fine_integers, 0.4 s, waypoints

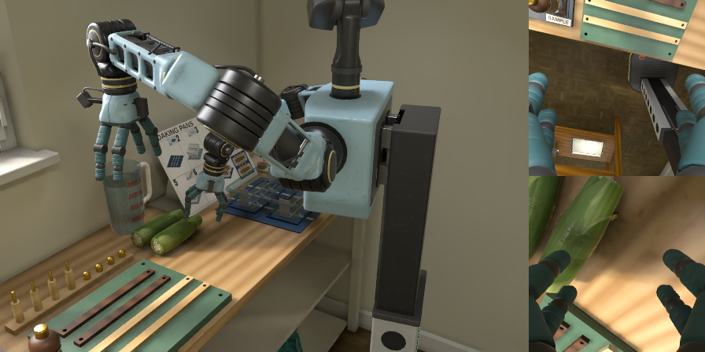R 490 -126 101, 24 10 -97, -88 -40 -26, 78, tips 18 -47 131, 19 47 131, -19 46 131, -19 -47 131. L 385 342 465, 0 0 -100, 0 -100 0, 112, tips 19 66 131, 19 -66 131, -19 -66 131, -19 66 131. Base. Camera -158 1080 824, 32 -85 -41, -94 -34 -2
49025,-12563,10130,-24547,15716,-2162,7754,1848,-4688,13107,1857,4687,13106,-1857,4624,13139,-1857,-4678,13136,38488,34202,46452,31391,13,-37,11170,1858,6608,13105,1857,-6615,13101,-1857,-6615,13101,-1857,6610,13103,0,0,0

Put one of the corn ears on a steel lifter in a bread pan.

49036,-12576,10116,-24535,15707,-2140,7812,1849,-4726,13104,1857,4666,13099,-1857,4662,13136,-1857,-4667,13130,38491,34132,46471,31410,13,-26,11170,1858,6608,13105,1857,-6615,13101,-1857,-6615,13101,-1857,6610,13103,3566,6639,-1015
